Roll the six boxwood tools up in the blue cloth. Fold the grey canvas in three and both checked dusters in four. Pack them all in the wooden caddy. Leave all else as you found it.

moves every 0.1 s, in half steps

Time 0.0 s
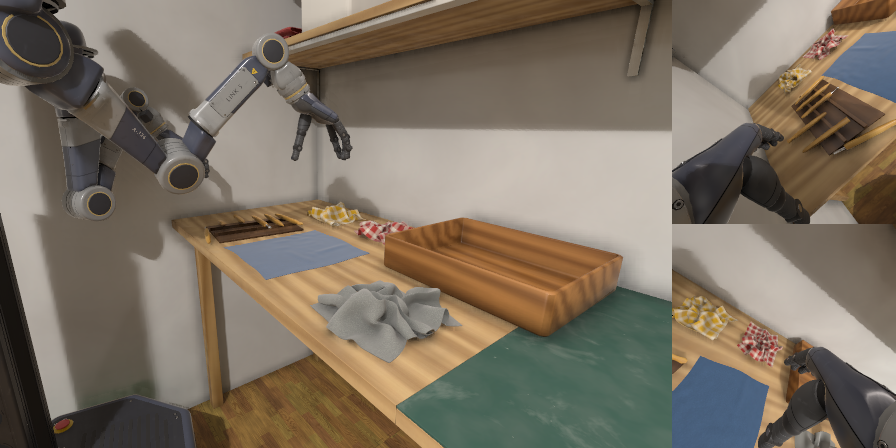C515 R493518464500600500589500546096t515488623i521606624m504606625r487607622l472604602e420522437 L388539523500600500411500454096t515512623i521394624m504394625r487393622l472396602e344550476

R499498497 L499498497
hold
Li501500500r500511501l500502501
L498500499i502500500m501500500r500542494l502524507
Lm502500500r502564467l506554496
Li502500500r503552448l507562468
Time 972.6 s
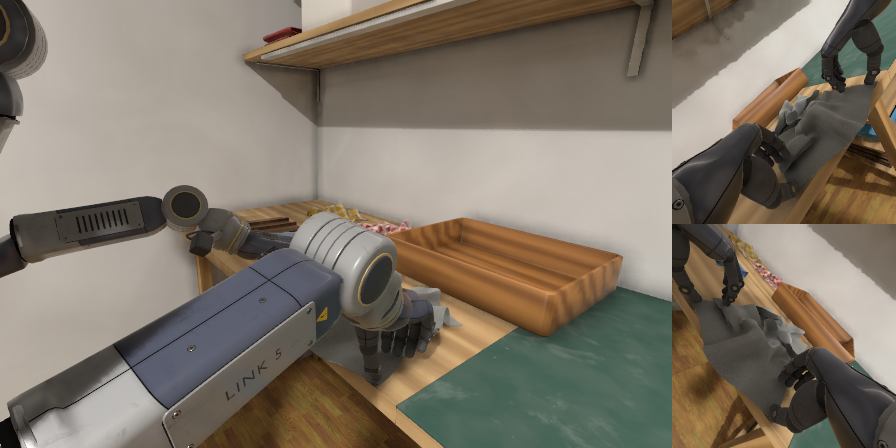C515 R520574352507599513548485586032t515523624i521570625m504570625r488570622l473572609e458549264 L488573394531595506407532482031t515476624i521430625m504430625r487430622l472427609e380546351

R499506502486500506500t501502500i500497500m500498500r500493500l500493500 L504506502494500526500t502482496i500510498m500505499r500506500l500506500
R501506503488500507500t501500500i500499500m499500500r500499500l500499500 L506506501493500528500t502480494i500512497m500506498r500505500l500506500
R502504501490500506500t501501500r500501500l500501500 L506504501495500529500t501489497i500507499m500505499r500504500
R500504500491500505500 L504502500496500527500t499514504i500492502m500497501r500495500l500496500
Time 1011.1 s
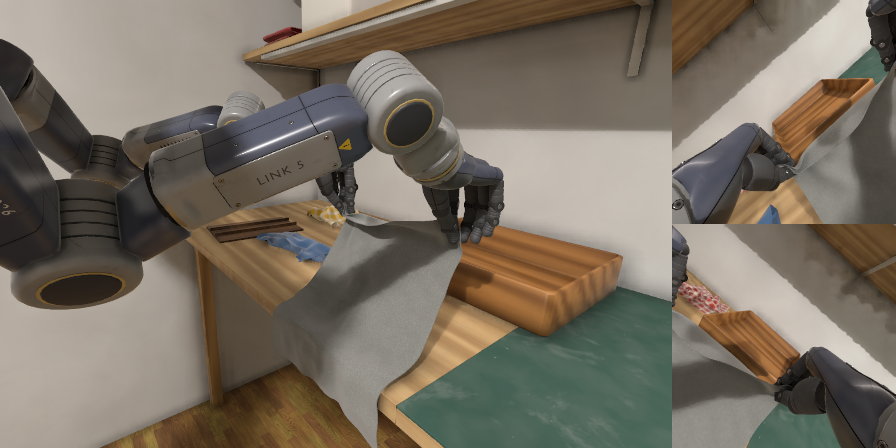C515 R544536367523594524565466568000t515543625i523551626m504549626r487547622l472549610e447527325 L508539414530594515416534458000t513457625i523447626m505452625r488453622l473451610e397521416

R515520510 L515520510
R513514506 L512514508
R506506501 L505506503
hold
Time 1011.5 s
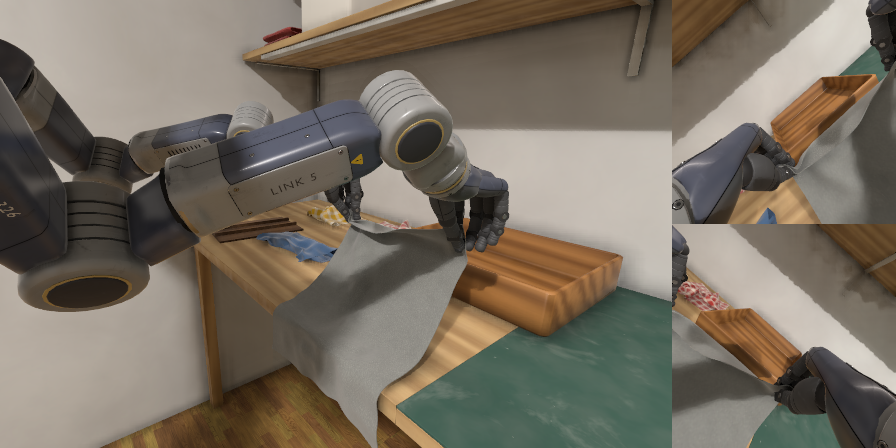C515 R547539369524594525565466568000t515543625i523551626m504549626r487547622l472549610e449528325 L511542416530594515416534458000t513457625i523447626m505452625r488453622l473451610e398521415

hold
hold
hold
R509506504 L509504504
R520512514499500502500 L519510511499500502500
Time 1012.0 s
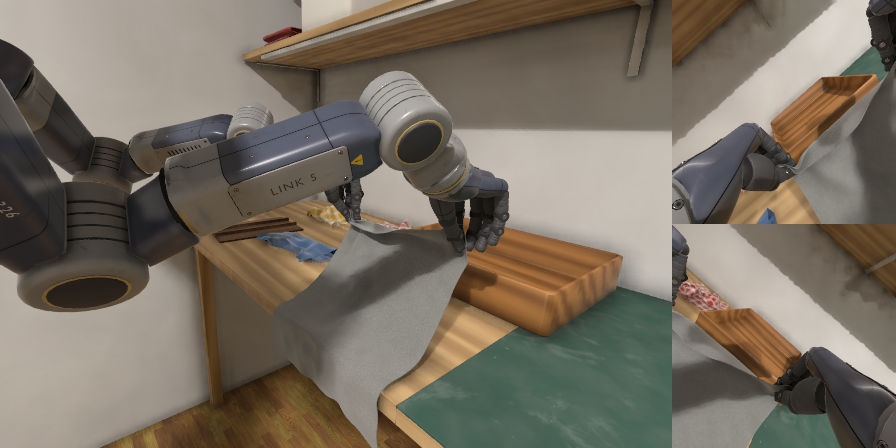C515 R547540369524594524565466568000t515543625i523551626m504549626r487547622l472549610e449528325 L511543417531594515416534458000t513457625i523447626m505452625r488453622l473451610e398521415

R527516518 L525514517498500504500
R531516519497500501500 L526516519e522484509
R530516521497500501500 L526516519499500502500
R529516518499502502500t504530486 L524514519498500504500
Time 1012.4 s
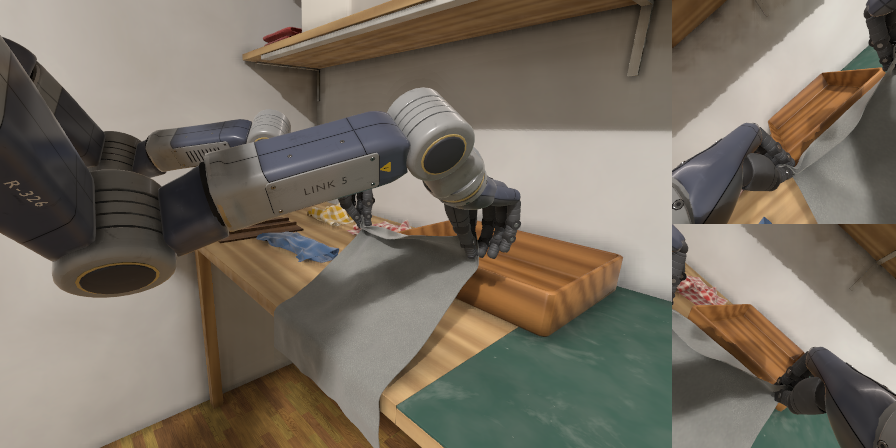C515 R554544374522595523565468569000t515543625i523551626m504549626r487547622l472549610e455525328 L517547421528595514415532458000t513457625i523447626m505452625r488453622l473451610e403518417

R525516517499502502500 L523512516
R525516517497500501500e525482512 L523512516499500502500
R525514517497500501500 L523512513
R523514516499500502500 L522512515499500502500
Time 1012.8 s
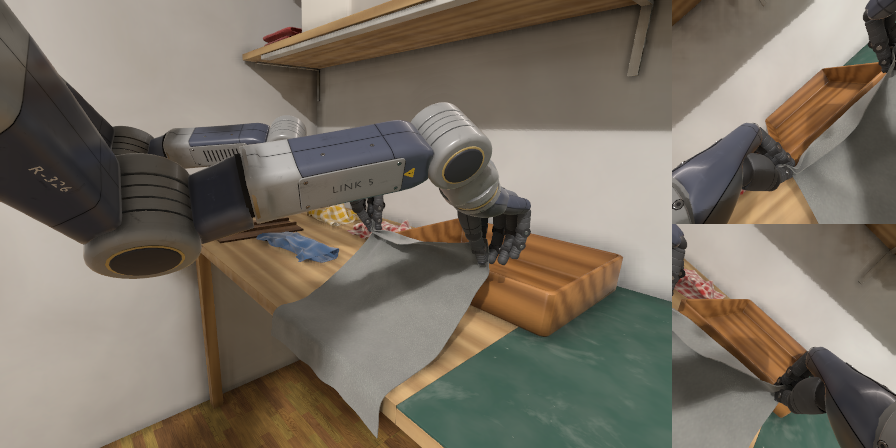C515 R560548378521596521566471569000t515543625i523551626m504549626r487547622l472549610e460522330 L523550425527596513414529458000t513457625i523447626m505452625r488453622l473451610e408516417

R522512515499500502500 L520510514
R521510512 L517508511501500503500
R518508509 L514506509
R512506508500500500500 L511504505
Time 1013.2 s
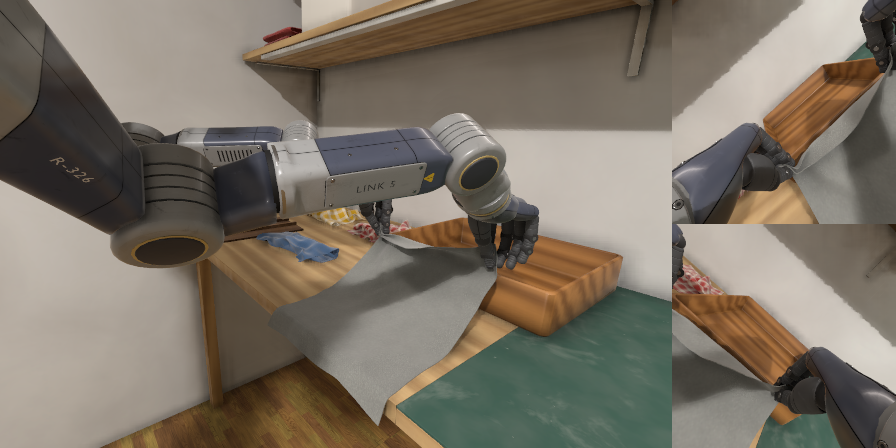C515 R564551382520596520567472569000t515543625i523551626m504549626r487547622l472549610e465520331 L527552428525596512414528458000t513457625i523447626m505452625r488453622l473451610e412515417

R505502503 L504502502500500500500
L500500500
hold
hold
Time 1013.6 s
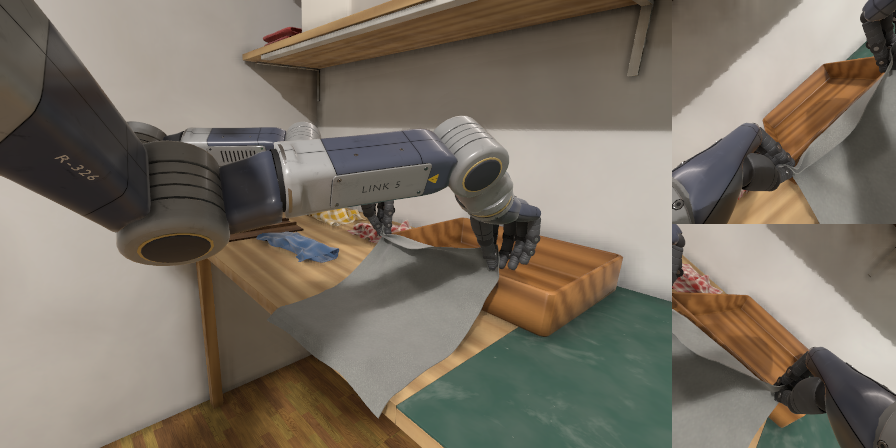C515 R565551382520596520567472569000t515543625i523551626m504549626r487547622l472549610e466519331 L527553429525596512414527458000t513457625i523447626m505452625r488453622l473451610e413514416

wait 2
R497500496 L497500496
R493502492 L492502494501500498500
R485502486503500499500 L486506489502500496500
R479502483504500495500 L480508486503500495500
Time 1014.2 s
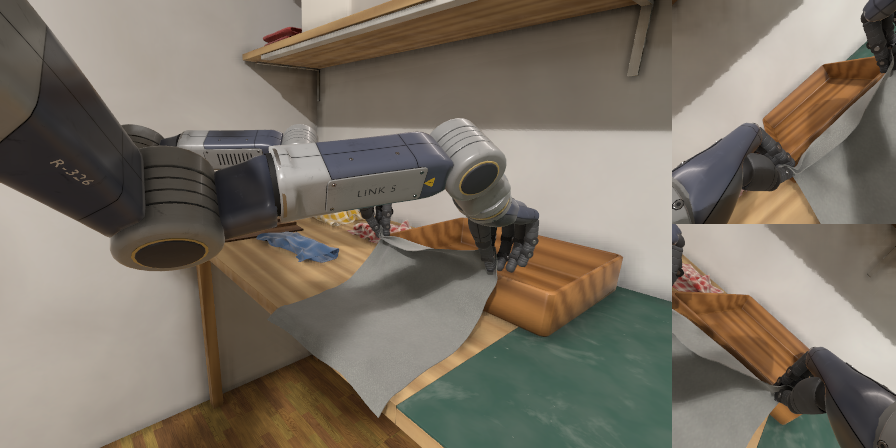C515 R564551381520596521567471569000t515543625i523551626m504549626r487547622l472549610e464521330 L526553428526596513414529458000t513457625i523447626m505452625r488453622l473451610e411516416

R477504480504500495500 L477510482503500495500e477520493
R476506477504498495500 L478510481503500495500e477520493
R474508476505498494500 L478510481503498493500e477524489
R474508476507500495500 L477510480505498494500e475528483
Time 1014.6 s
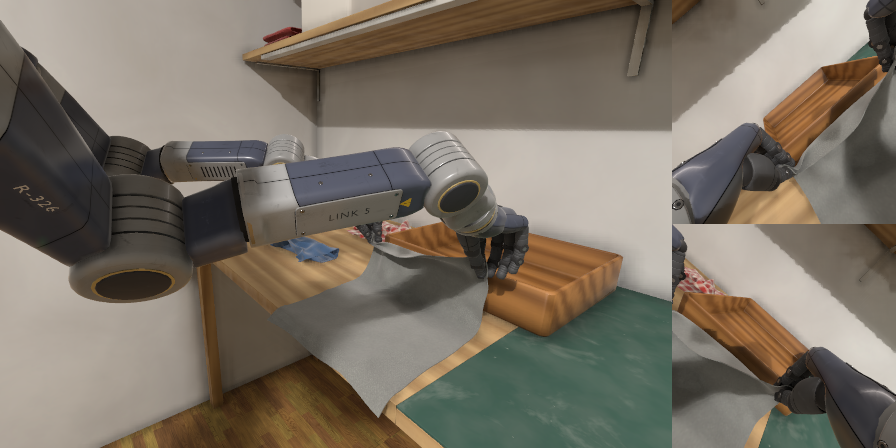C515 R558553377524594524565466568000t515543625i523551626m504549626r487547622l472549610e458527326 L522556424530594515416534458000t513457625i523447626m505452625r488453622l473451610e405522414

R473508473506500496500e471524477 L477508480505498494500
R471510473507498495500e472526471 L477508478503498493500
R471512473508496493500e474532463 L476510477504498491500
R473516473508498493500 L476514477504498491500
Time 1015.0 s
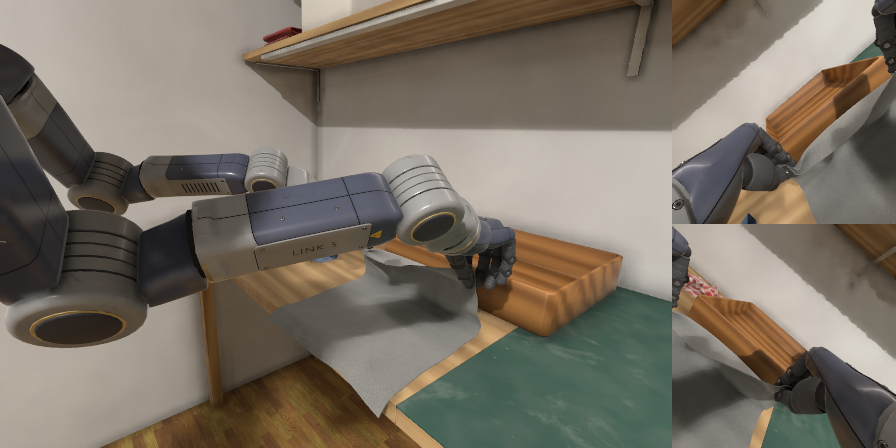C515 R552555372528591530562459567000t515543625i523551626m504549626r487547622l472549610e451534319 L517558420536592518419540458000t513457625i523447626m505452625r488453622l473451610e399529408

R475522474508498493500 L477518478504498491500
R476524475508498493500 L478520481507498490500
R478528476508498493500 L478522481507498490500
R479528479508498493500 L480524481504498491500
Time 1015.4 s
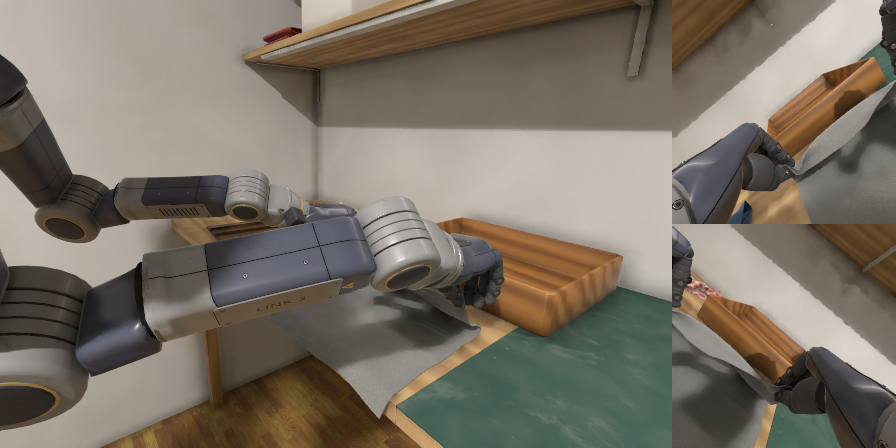C515 R547560367533588535559452565000t515543625i523551626m504549626r487547622l472549610e445542306 L512562416542588523423548459000t513457625i523447626m505452625r488453622l473451610e392538398

R481530480507498495500 L482526482504498491500
R484530483507498495500 L485524486506498492500
R485532486507498495500 L487524489505498494500
R488530488506498496500 L491524491503500495500
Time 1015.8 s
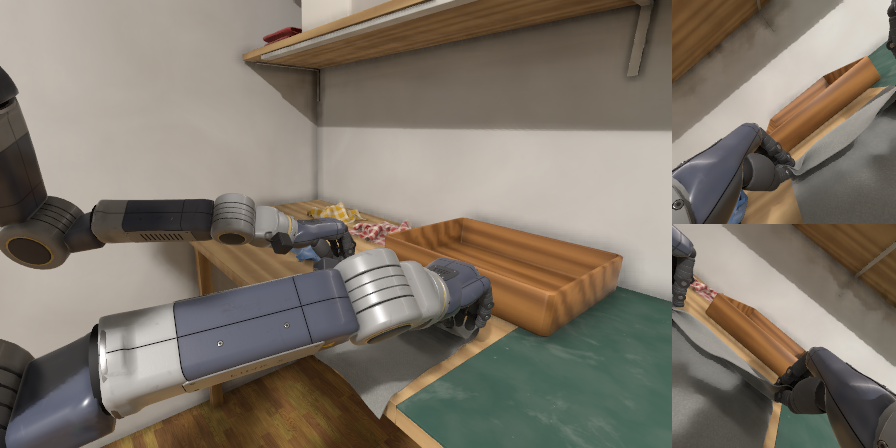C515 R544567364536584541555446563000t515543625i523551626m504549625r487547622l472549610e444547292 L509568413547584526426554459000t513457625i523447626m505452625r488453622l473451610e387544386

R492526489504500495500e502508463 L493522492503500495500
R493522492504500497500 L494518495503500495500
R494516495 L493514497502498496500
R497508496501500498500
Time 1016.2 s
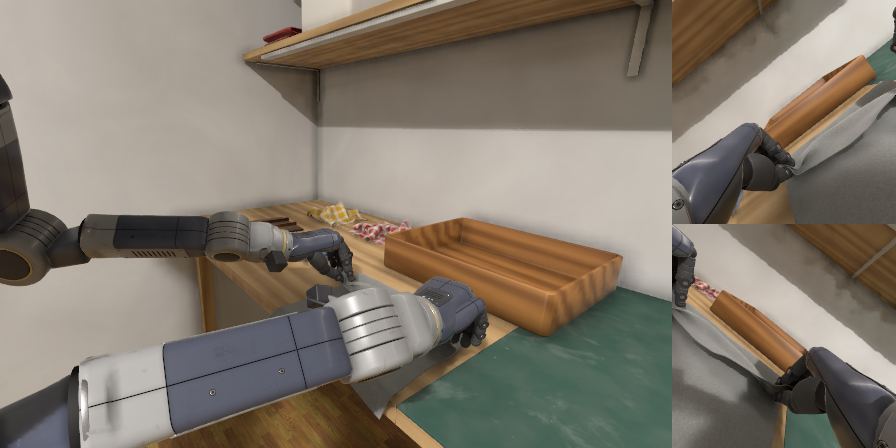C515 R543572363537582543554443562000t515543625i523551626m504548625r487547622l472549610e444549285 L508572412550582527428557460000t513457625i523447626m505452625r488453622l473451610e386547378

L498502499
hold
L498498499
hold
Rt503528487i496484493m500493496 Lt505472487i496520491m500506496
